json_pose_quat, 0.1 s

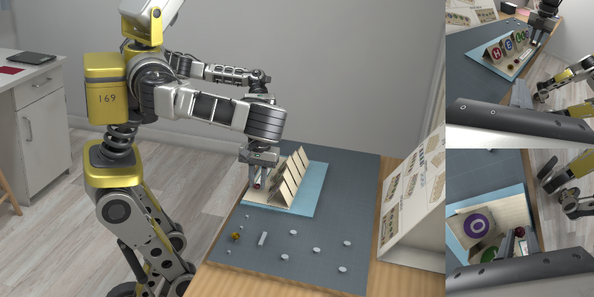R 346 -178 47, 0 0 -100, -83 56 0, 23. L 457 116 108, -16 -87 -47, -98 18 0, 0. Base. Camera -120 -1441 817, 24 86 -44, 97 -26 3
{"right": {"position": [0.346, -0.178, 0.047], "rotation": [0.001, -0.468, 0.884, -0.001], "gripper": 0.023}, "left": {"position": [0.457, 0.116, 0.108], "rotation": [0.396, 0.550, -0.658, 0.328], "gripper": 0.000}, "base": [0.000, 0.000, 0.000]}

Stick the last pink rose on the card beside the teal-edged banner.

{"right": {"position": [0.346, -0.178, 0.042], "rotation": [0.001, -0.468, 0.883, -0.001], "gripper": 0.019}, "left": {"position": [0.456, 0.116, 0.108]}}
